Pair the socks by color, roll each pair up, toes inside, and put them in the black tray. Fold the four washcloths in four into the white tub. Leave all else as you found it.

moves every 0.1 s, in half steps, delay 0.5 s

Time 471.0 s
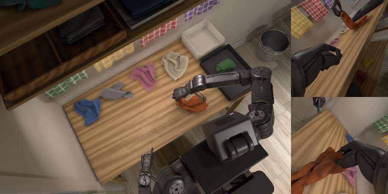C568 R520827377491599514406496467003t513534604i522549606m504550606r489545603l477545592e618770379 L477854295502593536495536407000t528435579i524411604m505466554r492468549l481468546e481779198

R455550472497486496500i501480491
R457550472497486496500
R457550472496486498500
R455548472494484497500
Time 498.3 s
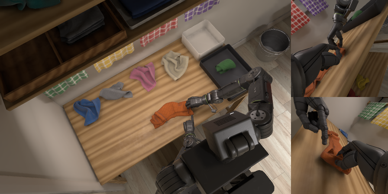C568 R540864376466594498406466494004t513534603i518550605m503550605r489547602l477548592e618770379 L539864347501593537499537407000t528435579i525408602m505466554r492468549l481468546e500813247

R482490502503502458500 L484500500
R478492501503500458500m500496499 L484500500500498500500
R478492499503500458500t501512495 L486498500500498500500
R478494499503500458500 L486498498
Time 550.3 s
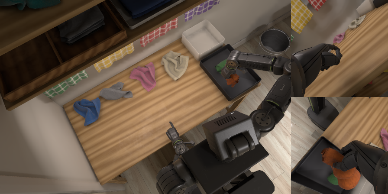C568 R603825413554579529430561462012t513523605i519549606m504547605r488543603l477543592e645741372 L510860336484593534540537416000t528435579i525407602m505466554r492468549l481468546e503809232

R497498496500502500500
hold
hold
hold
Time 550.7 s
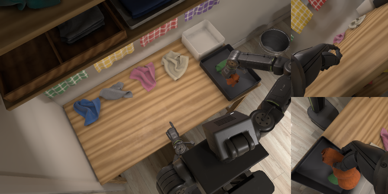C568 R603825413554579529430561463012t513523605i519549606m504547605r488543603l477543592e646741372 L510860336484593534540537416000t528435579i525407602m505466554r492468549l481468546e503809232

hold
hold
hold
hold
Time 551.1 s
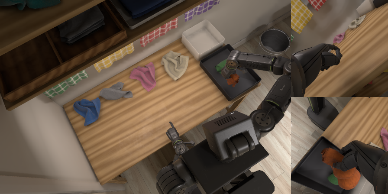C568 R602825413554579529430561463012t513523605i519549606m504547605r488543603l477543592e645741372 L510860336484593534540537416000t528435579i525407602m505466554r492468549l481468546e503809232

hold
hold
hold
hold
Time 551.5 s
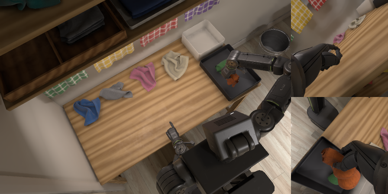C568 R602825413554579528430561463012t513523605i519549606m504547605r488543603l477543592e645741372 L510860336484593534540537416000t528435579i525407602m505466554r492468549l481468546e503809232

hold
hold
hold
hold
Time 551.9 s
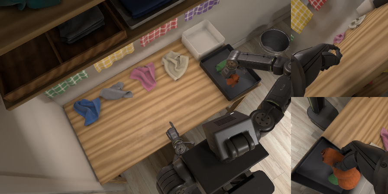C568 R602825413554579528430561463012t513523605i519549606m504547605r488543603l477543592e645741372 L510860336484593534540537416000t528435579i525407602m505466554r492468549l481468546e503809232

R501508494502498498500
R503520490502498496500
R508536487503498494500e491500509
R510546485503498492500e487506510
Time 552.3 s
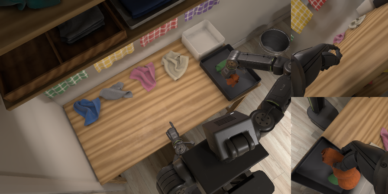C568 R602825413554579528430561463012t513523605i519549606m504547605r488543603l477543592e645741372 L510860336484593534540537416000t528435579i525407602m505466554r492468549l481468546e503809232

R511550489505498493500
R513550492505498493500
R517548496505498493500
R520546500505498493500
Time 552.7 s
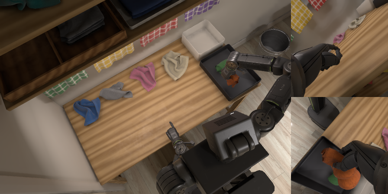C568 R603827413555578530431562463012t513523605i519549606m504547605r488543603l477543592e645742372 L510860336484593534540537416000t528435579i525407602m505466554r492468549l481468546e503809232

R526544505505498493500
R531542512505498493500
R534540514505498493500
R538538517505498493500
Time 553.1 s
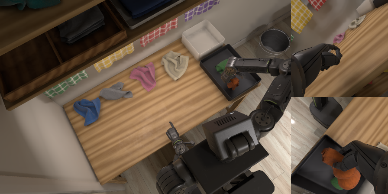C568 R605836411558575532435566464012t513523605i519549606m504547605r488543603l477543592e643743374 L510860336484593534540537416000t528435579i525407602m505466554r492468549l481468546e503809232

R538534517505498493500
R538532517
R540530517503498494500
R540528519503498494500
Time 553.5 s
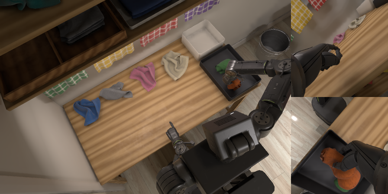C568 R610844413561571535438570465012t513523605i519549606m504547605r488543603l477543592e640746376 L510860336484593534540537416000t528435579i525407602m505466554r492468549l481468546e503809232

R538524519503498494500
R536520519504498497500
R531514514
R521510511502498498500
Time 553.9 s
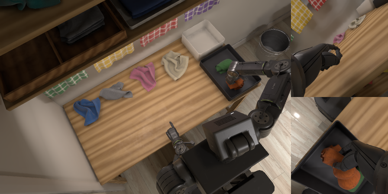C568 R617850417564568537441573466012t514523605i519548606m504547605r488543603l477543592e638749376 L510860336484593534540537416000t528435579i525407602m505466554r492468549l481468546e503809232

R510508503
R500508498
R493508493502498498500
R491508493
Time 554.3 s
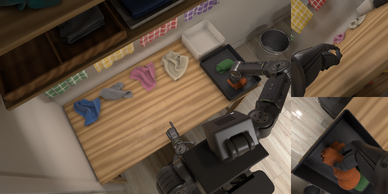C568 R624855421565566538444576466012t514523605i519548606m504547605r488543603l477543592e637752377 L510860336484593534540537416000t528435579i525407602m505466554r492468549l481468546e503809232

R491508491
R493508493500498500500
R495504493
R497502496
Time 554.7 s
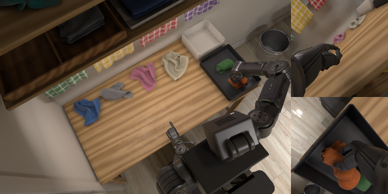C568 R626857422565565539444576466012t514523605i519548606m504547605r488543603l477543592e636753377 L510860336484593534540537416000t528435579i525407602m505466554r492468549l481468546e503809232

hold
hold
hold
R495498495t502529489i498485494m500493497r502495498
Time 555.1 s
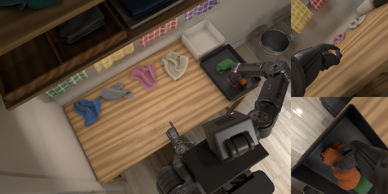C568 R624859421565565540445576466012t514523605i519548606m504547605r488543603l477543592e635754377 L510860336484593534540537416000t528435579i525407602m505466554r492468549l481468546e503809232

R489498493t503537482i498480491m500491496r502494497
R485500490t503538482
R485500490498500502500t503537482
R489500491492500513500t502530488i500485494m501495498r500498498l499502500
R495498493485500526500t500516496i501495498m500500499r500504499l500505500
R500496496479500536500t499505499i501501499m500504500r500507500l499511500
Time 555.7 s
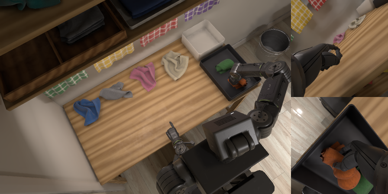C568 R624859421565565540445576466012t514523605i518548606m504547605r489543603l477543592e635754377 L510860336484593534540537416000t528435579i525407602m505466554r492468549l481468546e503809232

R500496498477500539500i501501499m500503500r501506500l501505499
R498496498477502539500t499502499i500503499m500505500r501508499l499508500
R494496497479502536500t499503499i500501499m500502500r501505499l500504500
R490498497484500532500t499499499i500504499m500506500r501508499l500508500
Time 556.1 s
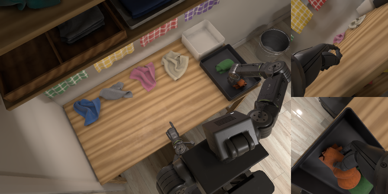C568 R621859419563567539444574464011t513524605i517548606m503546605r489543603l477543592e634755378 L510860336484593534540537416000t528435579i525407602m505466554r492468549l481468546e503809232

R491498495487500527500t499500498i500502499m500503499r500502500l501503500
R489500493489500521500t499495499i500506499m500508499r499505500l501507500
R489500493492500517500t500497499i499504500m500503500r499501500l500503500
R489500491492500513500t500492499i499508499m500505500r500506500l500507500
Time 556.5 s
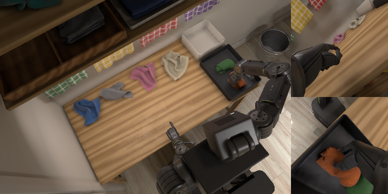C568 R621860419547583529429555455017t513524605i518554606m503553606r490552602l477552592e638755375 L511860336484593534540537416000t528435579i525407602m505466554r492468549l481468546e503809232

R489500491493500511500t500493499i500504500m500502500r500504500
R489502491495500509500t500492501i500505501m500506500r500507500l500507500
R489502493495500509500t500496501i500502501m500504500r500504500
R491502491495500507500t500495501i500505500m500506500r500507500l501504500
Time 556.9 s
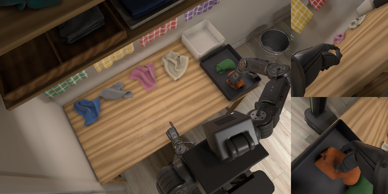C568 R619860418532593520421538451024t512522604i518559605m503559605r490559602l477559592e638758374 L510860336484593534540537416000t528435579i525407602m505466554r492468549l481468546e503809232

R491500491497500506500i500504500l500504500
R493500493498500504500m500503500r500503500l500504500
R495498495m500502500r500501500
R498490498500502504500t500495500i500505500m500506500r500505500l500503499
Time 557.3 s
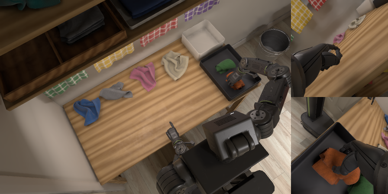C568 R617861417525596516419530450039t512513603i517566605m503564605r489565602l477566592e637760374 L510860336484593534540537416000t528435579i525407602m505466554r492468549l481468546e503809232

R498478498499506506500l500503499
R500466498497510508500
R498458498495512511500l500501500
R498452498494514513500
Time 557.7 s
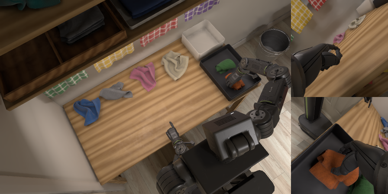C568 R615861415521597513418525449049t512508604i517570605m503570605r489571602l477572592e637761374 L510860336484593534540537416000t528435579i525407602m505466554r492468549l481468546e503809232

R498450498494514513500l500501500
R498450500494516513500
R498452502494514513500
R496452501494514513500
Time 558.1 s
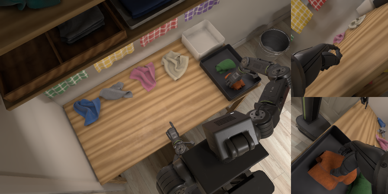C568 R615859415519597512416523450058t512504604i517575605m503575605r489575602l477576591e639759373 L510860336484593534540537416000t528435579i525407602m505466554r492468549l481468546e503809232

R496452501494514513500
R496454501494514513500
R496458503495514511500
R496466503495510509500
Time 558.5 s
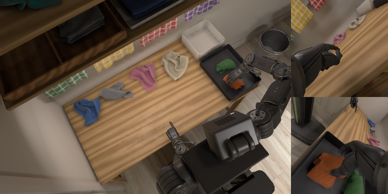C568 R614850415512599507410514458059t512503604i517575605m503576605r489576602l477577591e643755371 L510860336484593534540537416000t528435579i525407602m505466554r492468549l481468546e503809232

R496474503497508508500
hold
hold
hold
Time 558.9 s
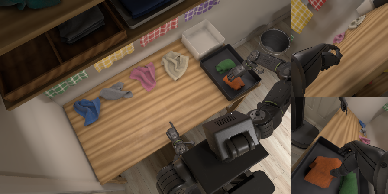C568 R614842416504600503406505466060t512503604i517575605m503576605r489576602l477577591e647752369 L510860336484593534540537416000t528435579i525407602m505466554r492468549l481468546e503809232

hold
hold
hold
hold
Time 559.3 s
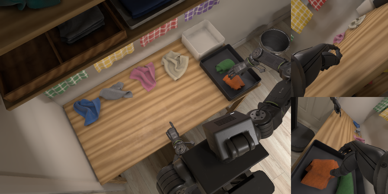C568 R613838417500600500404500471060t512503604i517575605m503576605r489576602l477577591e648751368 L510860336484593534540537416000t528435579i525407602m505466554r492468549l481468546e503809232

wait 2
Lt500500501
Lt500506508i498501500m500501504r500501501
Lt497523520i496502501m499499521r500504511l501503506
Lt492554526i495503502m499475545r499490541l501501525
Lt487564517i495505503m499455544r498463551l498479543
Lt489547505m499448526r498441537l493447534
Lt492526497i498501501r499456513l494445513
Lt496513497m500483500r500480500l499468498
Lr500489498l500487495
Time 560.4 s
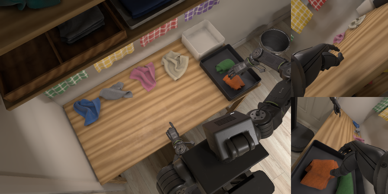C568 R613838417499600500404499471060t512503604i517575605m503576605r489576602l477577591e648751368 L510860336484593534540537416000t526448594i522409602m504468569r492472557l482471550e503809232

Li500498499l500495497
hold
R499498496
R497498494 B501498500
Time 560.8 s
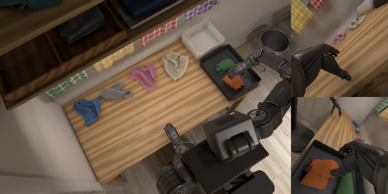C568 R613838417499600500404499471060t512503604i517575605m503576605r489576602l477577591e648751368 L510860336484593534540537416079t514505605i517413605m503414606r490418604l476420589e503809232

R495498489 B503497500
R496498485 B504495500
R494498483 B505494500
R493498479 B505493500
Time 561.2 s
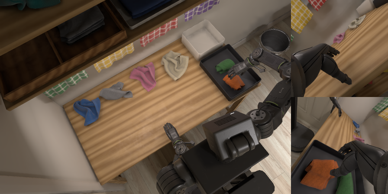C568 R613838417499600500404500471060t512503604i517575605m503576605r489576602l477577591e648751368 L510860336484593534540537416080t512510603i517414605m504410605r490410602l477415587e503809232

R493498475 B506493500
R491498473 B507492500
R490498469 B508491500
R488498468 B509490500
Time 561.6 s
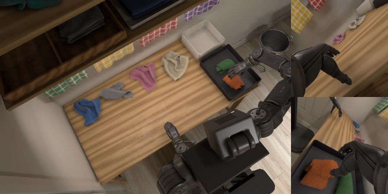C568 R613837417499600500404500471060t512503604i517575605m503576605r489576602l477577591e649750369 L511860338484593534540537416080t512511603i517414605m504410605r490410602l477415587e503809233

R486500466 B509489499
R486498466 B509489499
R487498462 B510488500
R485496460 B510488500
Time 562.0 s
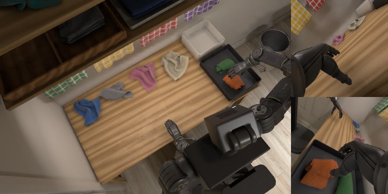C568 R613837417500600500404500471060t512503604i517575605m503576605r489576602l477577591e652749372 L513860342484593534540537416080t512511603i517414605m504410605r490410602l477414587e505809237

R485498460 B510487500
R485498460 B511487500
R485498458 B511487500
R485500460 B510488500
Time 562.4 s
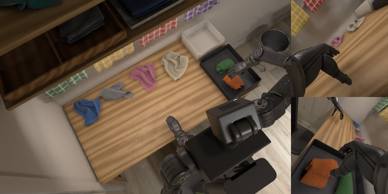C568 R613838418500600500404500471060t512503604i517575605m503576605r489576602l477577591e657747375 L515860348484593534540537416080t512511603i517414605m504410605r490410602l477414587e506809243

R485498460 B510488500
R487498460 B510488499
R487498462 B510488499
R488498464 B509489500
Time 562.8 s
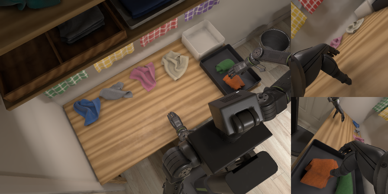C568 R613837418500600500404500471060t512503604i517575605m503576605r489576602l477577591e662745379 L517860355484593534540537416080t512511603i517414605m504410605r490410602l477414587e509809250

R488498466 B509490500
R488498466 B508491500
R488498468 B507491500
R489498472 B506492500
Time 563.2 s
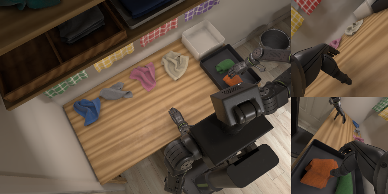C568 R613837418500600500404500471060t512503604i517575605m503576605r489576602l477577591e666743384 L519860361484593534540537416080t512511603i517414605m504410605r490410602l476413587e511809257

R491498477 B506493500
R493498479 B505495500
R494498483 B504496500
R494498485 B503497500
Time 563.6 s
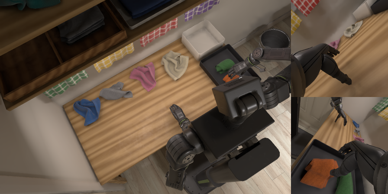C568 R613837418500600500404500471060t512503604i517575605m503576605r489576602l477577591e669742388 L521860367484593534540537416080t512511603i517414605m504410605r490410602l476413586e513809262

B502497500
hold
hold
hold
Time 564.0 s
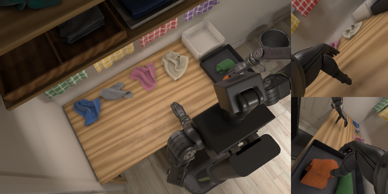C568 R613838417500600500404500471060t512503604i517575605m503576605r489576602l477577591e671741391 L522860370484593534540537416080t512511603i517413605m504410605r490410602l476413586e514809266

hold
hold
hold
hold
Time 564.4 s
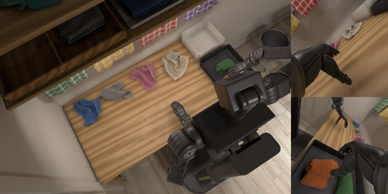C568 R613837417499600500404500471060t512503604i517575605m503576605r489576602l477577591e672740392 L523860371484593534540537416080t512511603i517413605m504410605r490410602l476413586e514809267

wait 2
R498496498 L498498498
Re505506493 Le498512498
Re507512489 Le497524496
Re510518485 Le497534494
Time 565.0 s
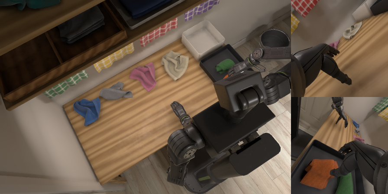C568 R613837417499600500404499471060t512503604i517575605m503576605r489576602l477577591e672740392 L523860371484593534540537416080t512511603i517413605m504410605r490410602l476413586e514809267

R500498496e510518483 L500498498e497538494
Re510520485 Le497536496
R500500498e508518487 L500500498e497530496
Re505514491 Le498522498
hold
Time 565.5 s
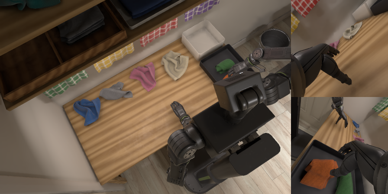C568 R613837417499600500404499471060t512503604i517575605m503576605r489576602l477577591e672741391 L522860371484593534540537416080t512511603i517412605m504410605r490410602l476413586e514811267

hold
hold
hold
hold
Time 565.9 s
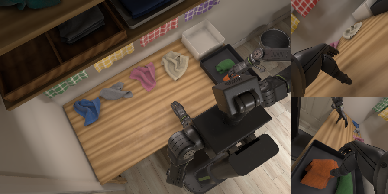C568 R613837417499600500404500471060t512503604i517575605m503576605r489576602l477577591e674745388 L523860371484593534540537416080t512511603i517412605m504410605r490410602l476413586e513817266

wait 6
R487496494500504500500t501506500i500495500m500495500r500495500l500495501 L497488510498500500500t500490502i500505501m500505500r500505500l500504502
R475492493500510500500 L495476526496500498500t500484502i500511501m500511500r500511500l500509504
R459490493500516500500t500505500i500495500m500495500r500495500l500494500 L494468548494498497500t500485501i500510500m500512500r500511500l500511505
R448490494500520500500t500505500i500495500m500495500r500495500l500496500 L494468566491498495500t500489500i500506499m500512500r500511500l500512502
R442494497500522500500i500498500m500499500 L494470580491498495500t500491500i500507499m500512500r500511500l500505501
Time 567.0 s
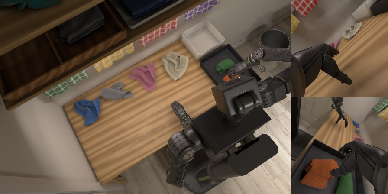C568 R613837417499600500404500471060t512503604i517575605m503576605r489576602l477577591e674745388 L523860371484593534540537416080t512511603i517412605m504410605r490410602l476413586e513818266

R440496499500522500500t501514499i500493500m500497500 L495476586489498495500t500495500i500509500m500507500r500510500l500503499e491518602
R437498500500522500500t500502500i500498500m500499500 L495484586491498495500t500497500i501504500m500505500r500504500l500501500e478512608
R437500500500522500500t501511498i500493499m500495499 L495488588491498495500t500501500m500501500r500503500e483506607
R437504502500524500500t499494500i500502500m500499500 L495492588491498495500t500496500i500501500m500502500l500501500
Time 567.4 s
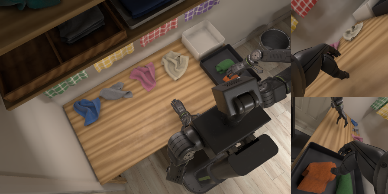C568 R609836416500600500403500477048t513509604i517570605m503571605r489571602l477570592e674746388 L522857377485594531541535415059t512495605i517424606m504422605r490421602l477425592e513820270

R439506503502524500500 L495496588491498495500t500499500i500502500
R439506505502524500500 L497500586489498495500t500497500m500502500
R441508505500524502500 L497504586491498495500t500501500i500502500
R441510507500522502500 L499508587491498495500e504478599
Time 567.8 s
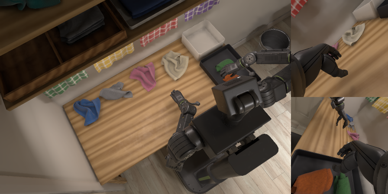C568 R598836416500600500400500490036t513517604i517565605m503568605r489567602l477569592e672748391 L521853392488596525543528414045t512489605i518431606m504431605r490431602l477430592e512823286

R440512509500522500500 L497512586491498495500e485470603
R440512509502524500500 L498518584491498495500e473460605
R442514511502524500500 L496524580491498495500e473452603
R446512509502522500500 L495532572491498495500e480450594
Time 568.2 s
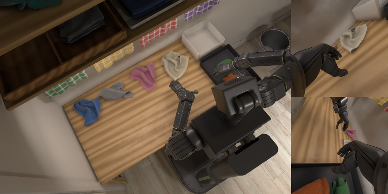C568 R588837417501600500400501505041t512513604i517566605m503567605r489567602l477569592e669753395 L520853407491598518545521413041t512487605i518433606m504433606r490433603l477431592e513823304

R453512508500520500500 L497536560493498495500e492452584
R461510507500516500500 L497536540495498495500e498462562
R471508504500512500500 L499532522496498498500e501472540
R484504502502508500500 L497520508
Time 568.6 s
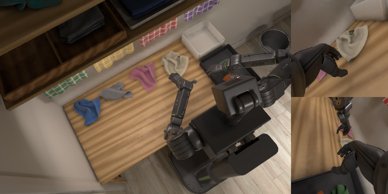C568 R577840419500600500402500518042t512512604i517566605m503567605r489567602l477569592e664759400 L520856423493599512546514413042t512488605i518434606m504434606r490433603l477431592e511818322

R492500499 L498508500
hold
hold
hold
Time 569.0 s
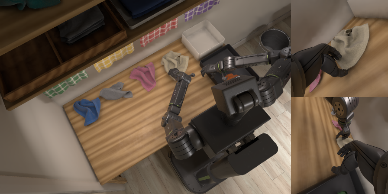C568 R569842421500600500404501529042t512512604i517566605m503567605r489567602l477569592e658765404 L519863433496600507548508413042t512488605i518434606m504434606r490433603l477431592e509810336

L500500498
hold
L500502498
L500504496504500500500
L500510496506500503500e494498501
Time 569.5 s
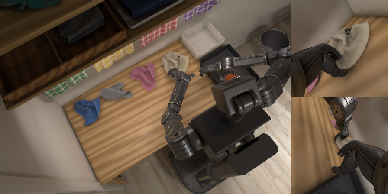C568 R568843421500600500405500532042t512512604i517566605m503567605r489567602l477569592e657767404 L519865434496600506548507413042t512488605i518434606m504434606r490433603l477431592e509808339

L501512494508500503500e490496503
L499512496508500503500e490496503
L499512496508500503500e494496501
L499512496e498498502
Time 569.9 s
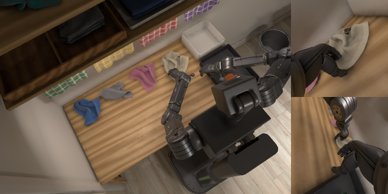C568 R568843421500600500405500532042t512512604i517566605m503567605r489567602l477569592e657767404 L519865434496600506548507413042t512488605i518434606m504434606r490433603l477431592e509808339

hold
hold
Lt501500500
Lt500495500i500505500m500505500r500505500l500505500
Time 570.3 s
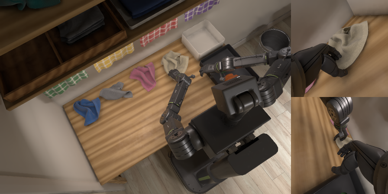C568 R568843421500600500405500532042t512512604i517566605m503567605r489567602l477569592e657767404 L519867434494599510548511413042t512488605i518434606m504434606r490433603l477431592e508808339

hold
Li500505500m500505500r500505500l500505500
Lt501498500i500501500m500501500r500503500
Lt501493499i500504499m500502499r500507500l500506500
Lt501487498i500507499m500503499
